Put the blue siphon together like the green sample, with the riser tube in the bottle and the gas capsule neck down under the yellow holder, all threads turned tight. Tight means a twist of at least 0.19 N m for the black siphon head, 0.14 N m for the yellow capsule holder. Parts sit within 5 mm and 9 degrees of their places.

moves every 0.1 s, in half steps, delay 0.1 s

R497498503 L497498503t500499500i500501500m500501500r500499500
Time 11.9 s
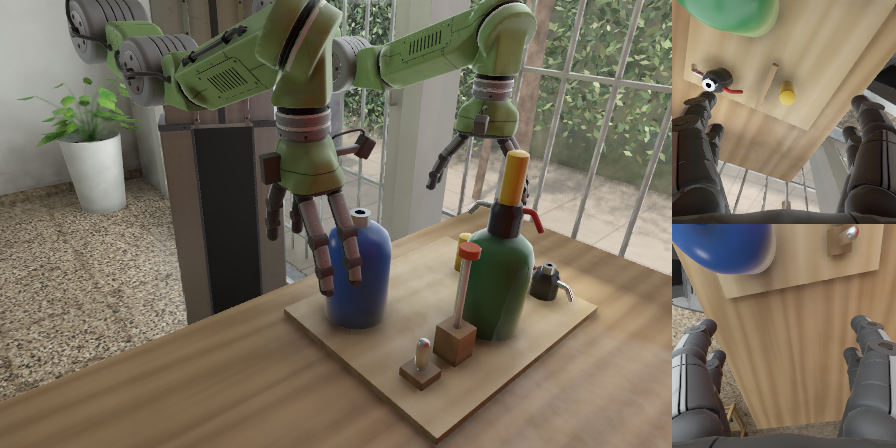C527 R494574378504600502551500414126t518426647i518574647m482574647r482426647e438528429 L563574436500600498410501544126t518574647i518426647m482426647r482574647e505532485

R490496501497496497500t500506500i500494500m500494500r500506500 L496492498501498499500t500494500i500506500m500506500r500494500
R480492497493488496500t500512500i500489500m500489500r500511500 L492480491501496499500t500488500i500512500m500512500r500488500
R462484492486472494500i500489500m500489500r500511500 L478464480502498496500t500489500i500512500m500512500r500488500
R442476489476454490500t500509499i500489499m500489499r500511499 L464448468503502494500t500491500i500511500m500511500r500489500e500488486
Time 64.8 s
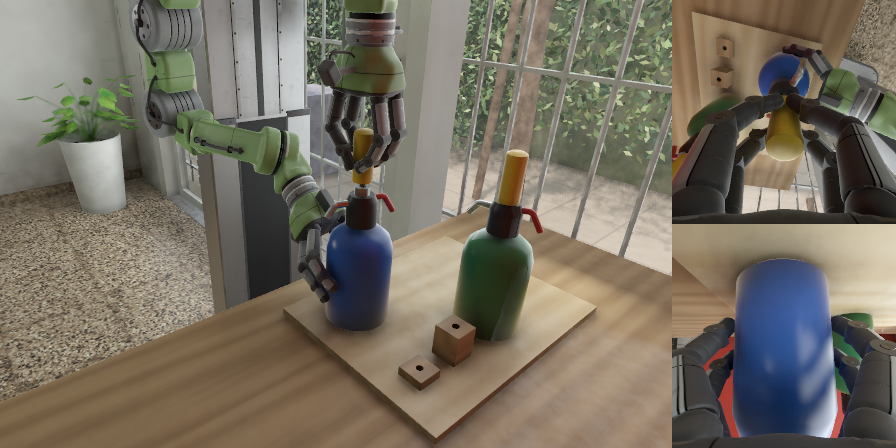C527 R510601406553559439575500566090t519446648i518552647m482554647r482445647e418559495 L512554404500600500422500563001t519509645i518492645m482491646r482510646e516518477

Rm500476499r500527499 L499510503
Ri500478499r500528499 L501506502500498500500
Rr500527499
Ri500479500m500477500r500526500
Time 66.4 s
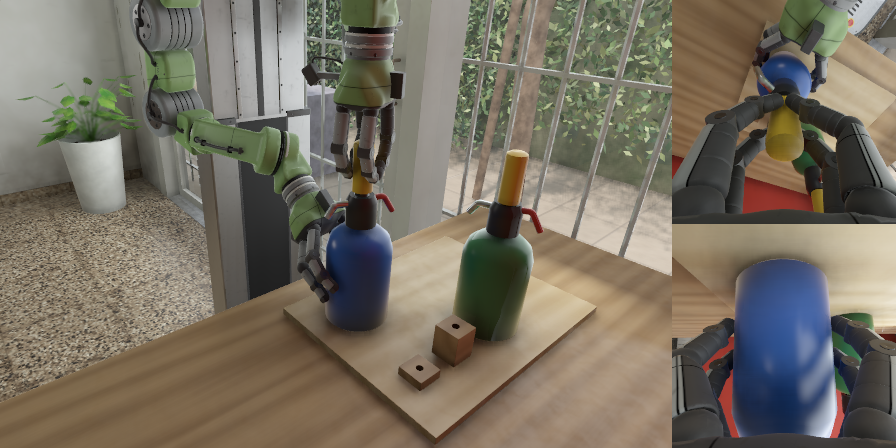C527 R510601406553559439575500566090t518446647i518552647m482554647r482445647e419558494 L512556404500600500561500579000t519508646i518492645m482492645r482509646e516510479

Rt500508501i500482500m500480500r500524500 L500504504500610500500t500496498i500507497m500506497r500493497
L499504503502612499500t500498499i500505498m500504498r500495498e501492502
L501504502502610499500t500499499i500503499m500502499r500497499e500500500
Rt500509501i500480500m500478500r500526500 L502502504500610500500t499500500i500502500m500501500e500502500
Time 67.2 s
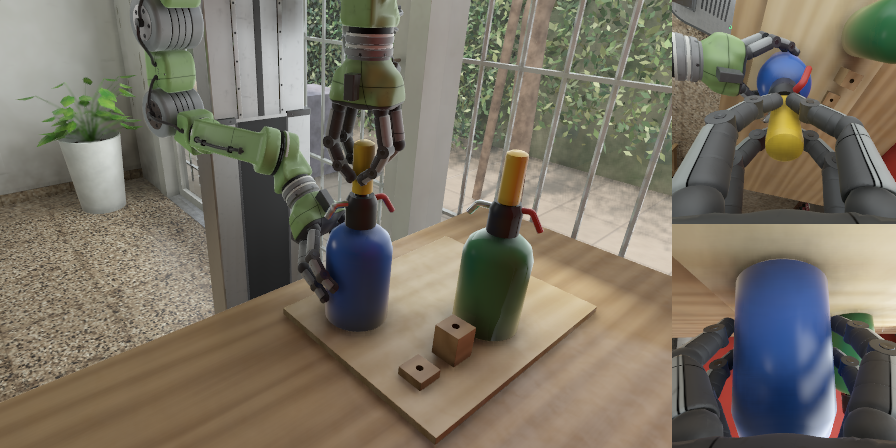C527 R510601406553559439575500566090t519446648i518551647m482553647r482444647e419559494 L512557404500600500573500432002t519509645i518491645m482491645r482509646e516508480

L499502503500610500500t500497499i500506498m500505498r500494498e501502502
L499502503500610500500t500496498i500507497m500507497r500493497e501504502
Ri500479499 L500502504500612500500i500508497r500492497e501502502
Rt499510501i500480500m500477500r500527500 L502502504500612500500e500500500
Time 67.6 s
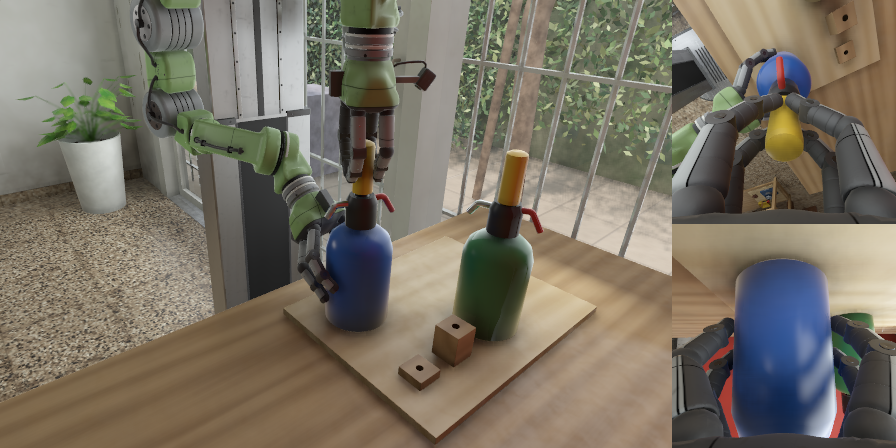C527 R510601406553559439575500566089t519446648i518551647m482553647r482444647e419559494 L511557404500600500498500400001t519508645i518491645m482492645r482509645e516508480

L501502502500612500500t499496499m500507498e500504500
Rt500509501i500481500m500478500r500526500 L499502503500610500500t499495498i500509496m500508497r500491496e500502500
L499502503500610500500e501500502
Rt500510500i500480499r500527499 L499502503500610500500i500508497r500492497e500502500
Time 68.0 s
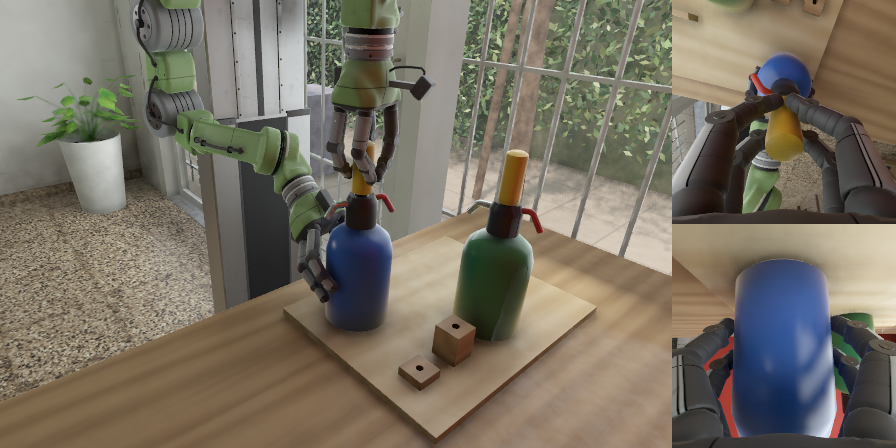C527 R510601406553559439575500566090t519446648i518551647m482553647r482444647e419559494 L511557404500600500424500434000t519508645i518492645m482492645r482509645e516508480

Rt500511500i500479499m500476499r500529498 L500502504500610500500t500496499m500506498e500502500
L500502504500610500500t500497499i500507498r500493498e499500498
Rr500528499 L499502503500610500500
Rt499510501i500480500m500477500r500527500 L500502504500608500500t499498499i500506498m500505498r500494498e500496500
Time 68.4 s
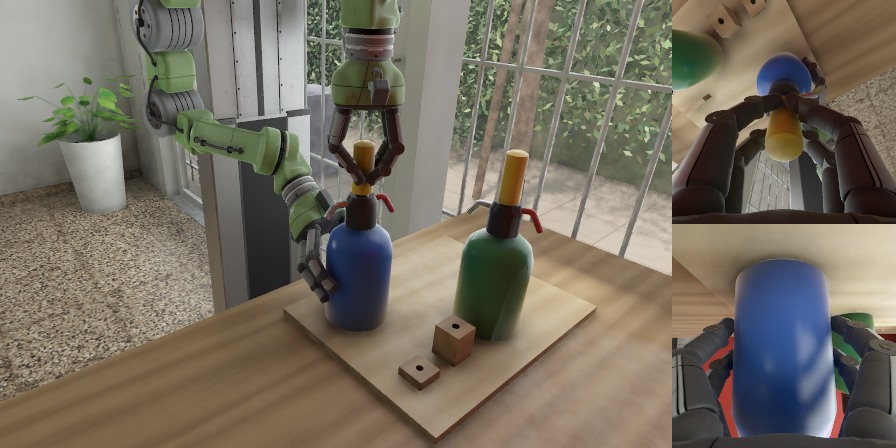C527 R510601406553559439575500566089t519446648i518551647m482553647r482444647e419558495 L511557404500600500401500512001t519508645i518491646m482492645r482509646e516507480

Rt499509501i500481500m500478500r500526500 L500502504502600499500i500504499m500503499r500496499
Rm500479500r500525500 L499502503502562499500t499500500i500503499m500502499r500497499
L499502503500522500500i500502499m500501499r500498499
Rm500478500r500526500
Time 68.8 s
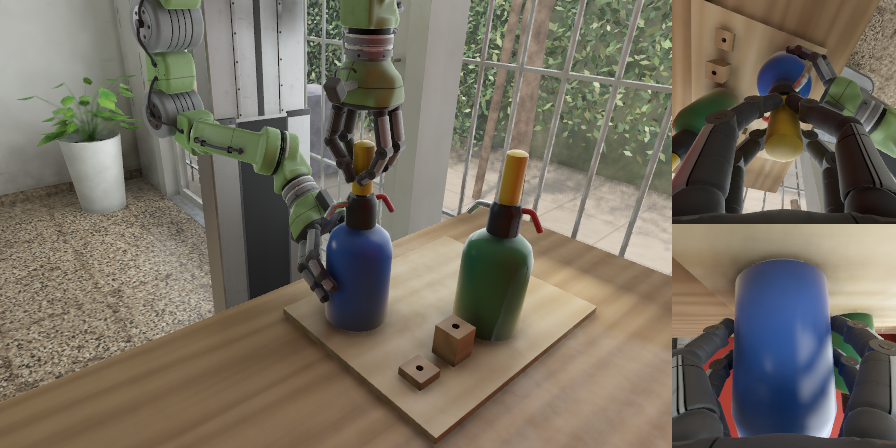C527 R510601406553559439575500566090t518446648i518551647m482553647r482444647e419559495 L511557404500600500417500556002t519509646i518491646m482491645r482509646e516506480

Rr500527499 Lm500501500
Lm500502500
Lt500503500i500499500m500499500r500501500
L502500504t500508501i500493501m500493501r500507501
L502500504500496500500t500512501i500489501m500489501r500511501
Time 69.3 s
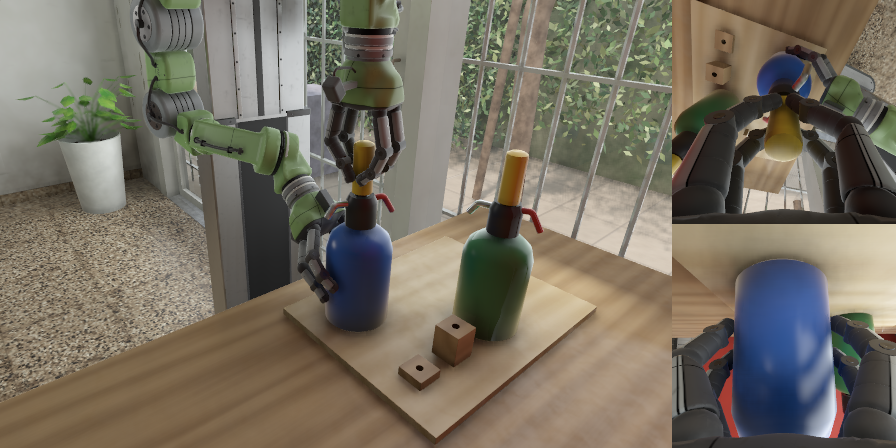C527 R510601406553559439575500566090t518446648i518551647m482553647r482444647e419559495 L511557404500600500418500557004t519510645i518490646m482490646r482510646e516506480

L501498502500488500500t500511501i500489501m500489501r500511501
L499496503500466500500t500506500
L499496503500442500500i500497500m500497500r500503500
L500498504500418500500
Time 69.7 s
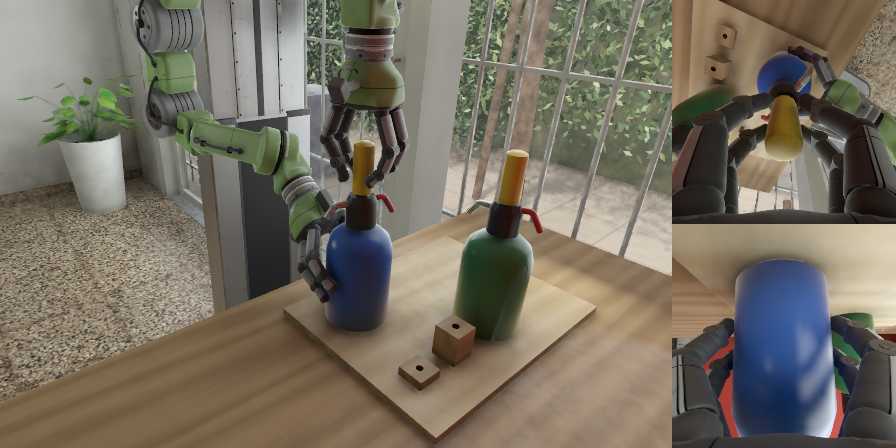C527 R510601406553559440575500566090t518446648i518551647m482553647r482444647e419559495 L511557404500600500408500540026t519521647i518479647m482479647r482521647e516507480

L501498502500404500500
L501498502500398500500
L501498502500396500500
L502498504499396498500
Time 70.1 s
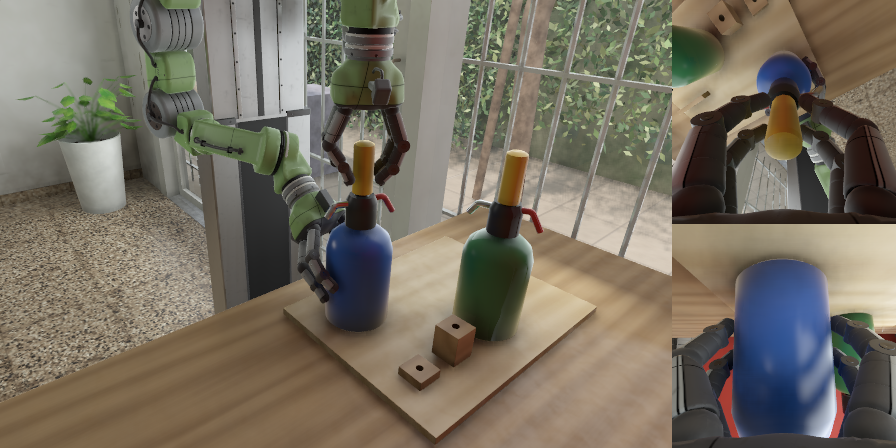C527 R510601406553559440575500566090t518446648i518551647m482553647r482444647e419559495 L511557404500600501405500469027t519521646i518479647m482479647r482521647e516511479

L502498504499396498500
L499500503498396501500
L499500503498396501500
L501500502500398500500e500504496
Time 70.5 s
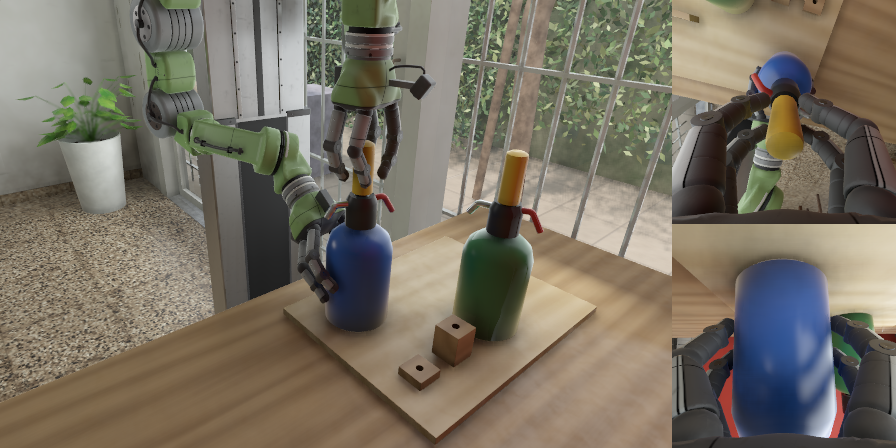C527 R510601406553559440575500566090t518446648i518551647m482553647r482444647e419559495 L511557404500600500456500410027t519521646i518479647m482479647r482521647e516516478

L501498502500398500500e498494496
L501498502500396500500e499498498
L500500504500396500500e499502498
L502498504500396500500e499498498
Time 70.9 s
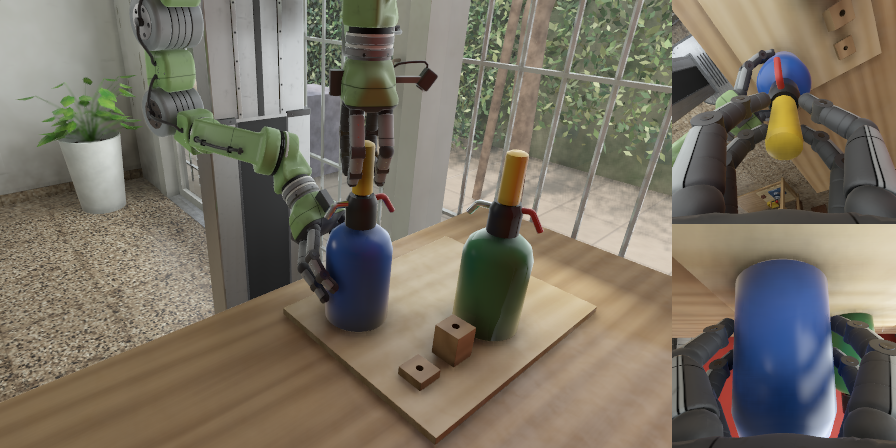C527 R510601406553559440575500566090t518446648i518551647m482553647r482444647e419558495 L511557404500600500533500406027t519521646i518479647m482479647r482521647e516516478

L501498502500396500500e499498498
L501498502500396500500e499500498
L499500503500396500500e499500498
L500500504500396500500e499498498
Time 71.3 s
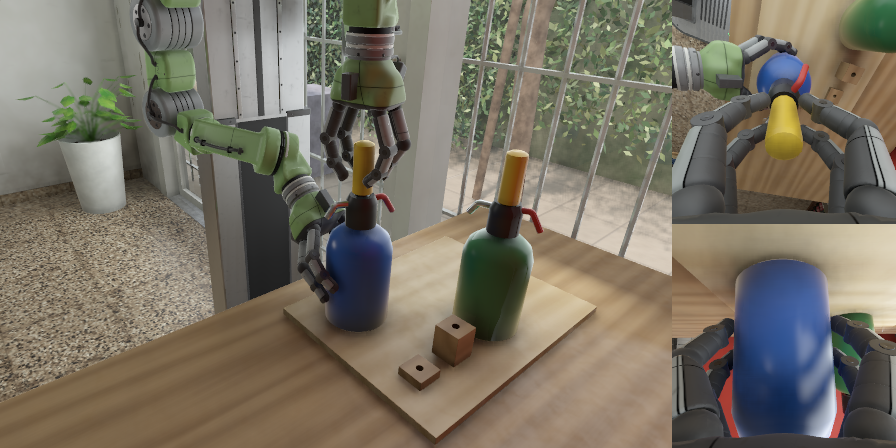C527 R510601406553559440575500566090t518446648i518551647m482553647r482444647e419558495 L512556404500600500591500457027t519521646i518479647m482479647r482521647e516516478

L500498504500398500500e499498498
L501498502500398500500e500502500
L501498502500396500500e499502498
L501498502500396500500e500500500
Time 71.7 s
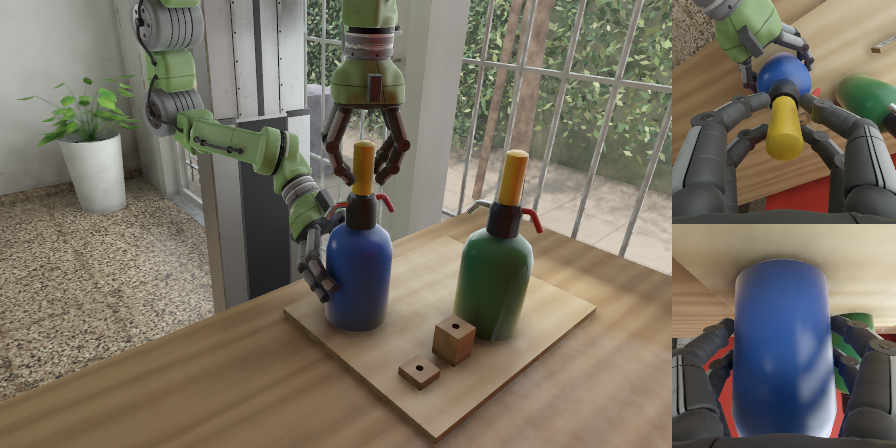C527 R510601406553559440575500566090t518446648i518551647m482553647r482444647e419559495 L511557404500600500594500534027t519521646i518479647m482479647r482521647e516516478

L499500503500396500500e500500500
L500500504500396500500e501500502
L502498504500396500500e501500502
L501498502499396498500e500500500
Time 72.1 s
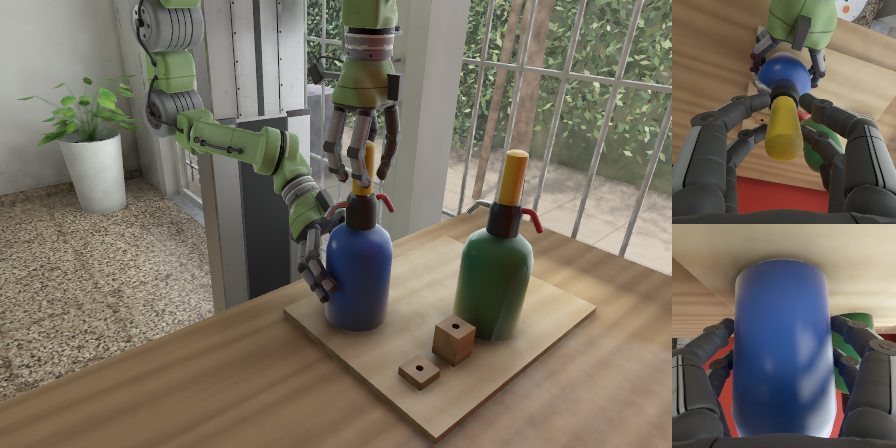C527 R510601406553559440575500566090t518446648i518551647m482553647r482444647e419558495 L511557404500600501542499591027t519521646i518479647m482479647r482521647e516516478

L501498502499396498500e500502500
L499498503498396501500e501502502
L499500503498396501500
L502500504500400500500
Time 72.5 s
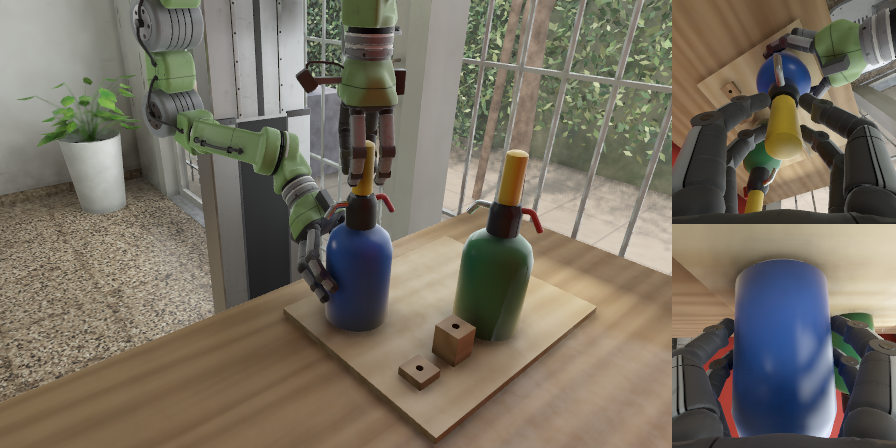C527 R510601406553559440575500566090t518446648i518551647m482553647r482444647e419558495 L511556404500600500464500593027t519521646i518479647m482479647r482521647e516517478

L502498504500410500500t500498500i500503500m500503500r500497500
L501498502500432500500t500492500i500508500m500508500r500492500
L499498503500456500500t500498500i500502500m500502500r500498500
L500498504500478500500t500494498i500509497m500509497r500491497
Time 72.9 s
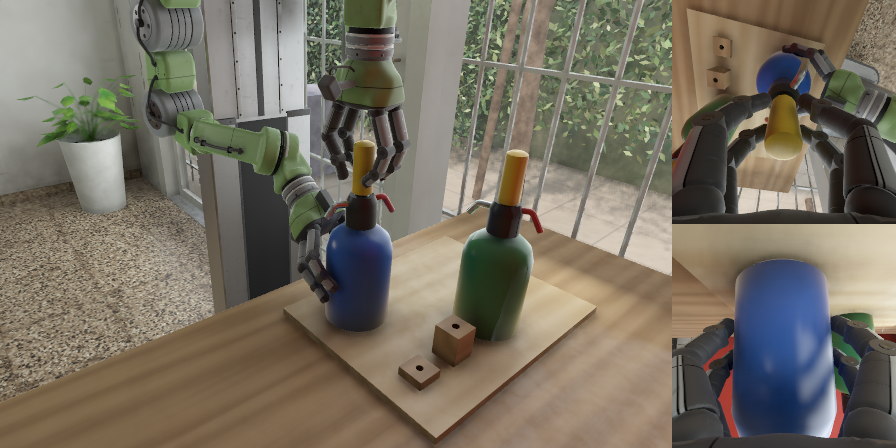C527 R510601406553559440575500566090t518446648i518551647m482553647r482444647e419558495 L512557404500600501418500557019t519517646i518483647m482483647r482517647e516520476

Rt500510500i500480499 Lt500497500i500503500m500504500r500496500
L501500502i500504500
L501500502t500498501i500502501m500502501r500498501
Lt499500500i500501500m500501500r500499500
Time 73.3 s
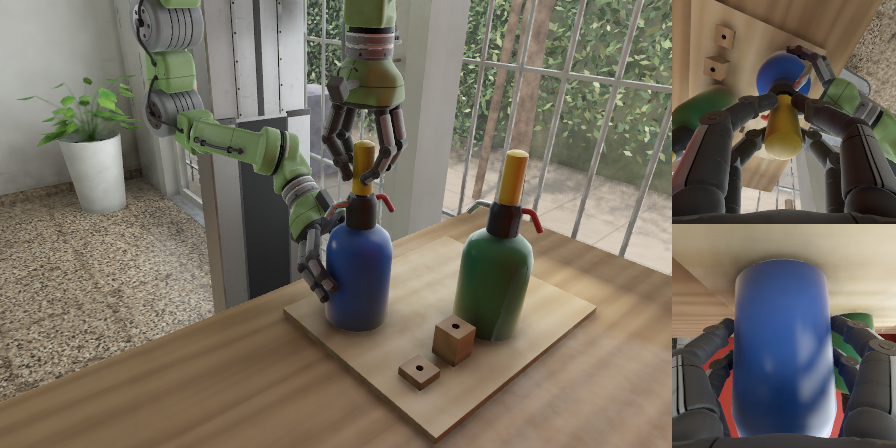C527 R510601406553559440575500566089t518446647i518551647m482553647r482444647e419558495 L511557404500600501414500552011t519514646i518487646m482487646r482513646e516520476

Lt500495498i500508497m500509497r500491497
Rt500508501i500481500m500479500r500526500 Lt500489495i500515493m500516493r500484493
Lt500487494i500519491m500519491r500481491
Lm500516492r500484492
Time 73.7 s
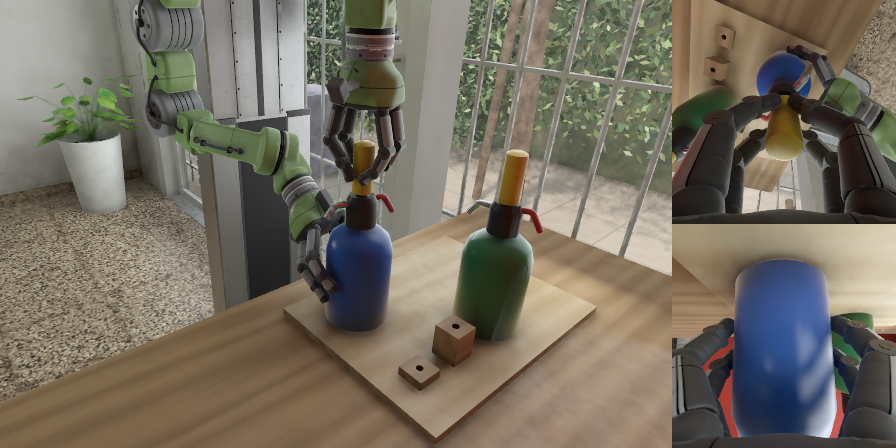C527 R510601406553559439575500566090t518445648i518551647m482553647r482444647e419558495 L512557404500600501415500552002t519509644i518491645m482493645r482507645e516520476

L500496504t499490496
Rt500509501m500478500r500527500 Li500516493
Ri500480499r500528499
Rt500510500
Ri500478499m500476499r500529499 Lt500491496i500515493m500514493r500486493
Rr500530499 L502498504500514500500t500492497i500513495m500512495r500487495
Rr500529499 L502498504500540500500t500493497i500512495m500511495r500488495
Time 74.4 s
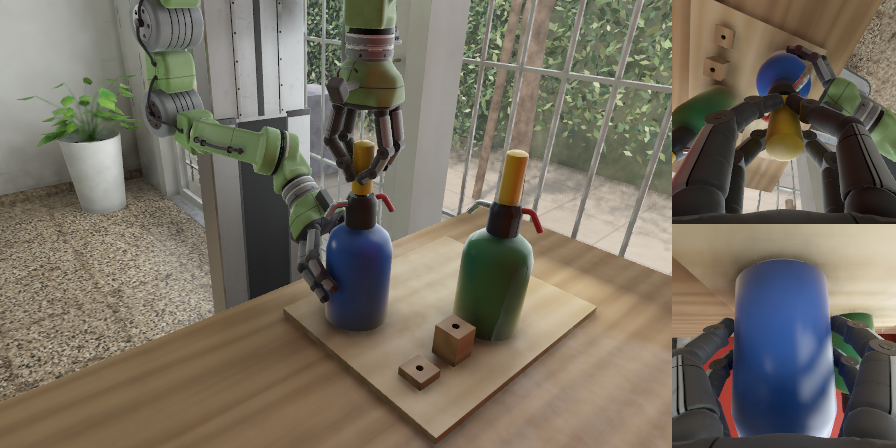C527 R510601406553559439575500566089t519446647i518551647m482553647r482444647e418558495 L512557404500600501415500553001t519509645i518491645m482493645r482507645e516520477

Ri500480500m500477500r500528500 L502498504500568500500
Rt500509501m500478500r500527500 L500498504500592500500t499494497i500511495m500510495r500490495
L499498503500606500500t499495498i500509496m500508496r500491496
Rt500508501i500481500m500479500r500526500e500500500 L501498502500610500500t499496499m500507497r500492497e502476508
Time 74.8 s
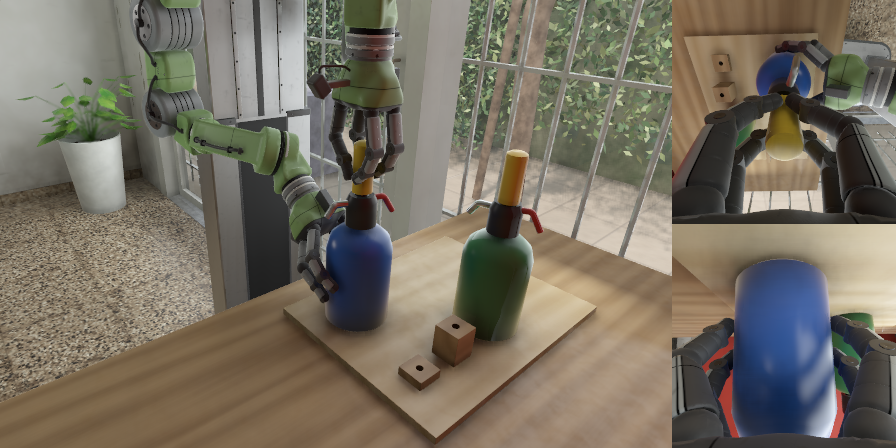C527 R510601406553559439575500566090t519446648i518551647m482553647r482444647e418558495 L512557404500600501458500591002t519508645i518491645m482493645r482508645e516517478

L502498504500610500500i500508497r500493497
Rt500509500i500479499m500477499r500528499 L500498504500608500500t499497498i500508497m500507497
Rt500510500r500529499 L500498504500608500500t500497498i500507497m500506497r500494497
Re502502499 L501498502500610500500t500498499i500506498m500505498r500495498e501474506
